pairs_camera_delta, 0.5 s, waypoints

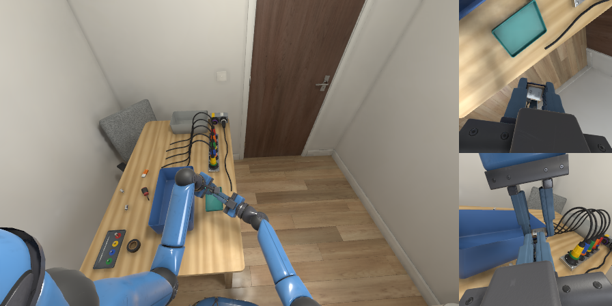R -57 190 820, -81 -39 44, 50 -85 15, 7. L -86 168 830, 31 35 88, 50 -85 16, 27. Base. Camera 943, 0 -70 -71

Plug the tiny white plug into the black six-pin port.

R: position x=-3 y=+0 z=+2 rotation rx=-0.1 ry=-0.5 rz=+0.5 grip=-7 | L: position x=-1 y=+0 z=+0 rotation rx=+0.1 ry=-0.3 rz=+0.0 grip=-27 | base forward=+0 left=+0 turn_left=+0.0
